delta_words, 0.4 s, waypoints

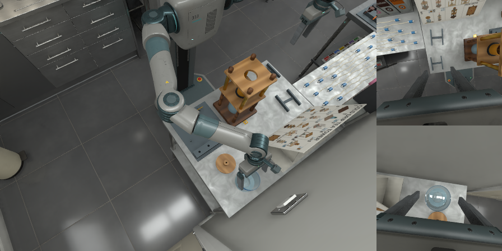R 306 939 148, 19 94 -28, -83 0 -56, 128. L 541 736 765, 0 100 0, -83 0 -56, 73. Base. Camera 1901, 2 92 39, 100 -2 0

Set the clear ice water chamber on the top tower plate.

R right 2 down 68 cw 1 open 1 L right 0 B500500500
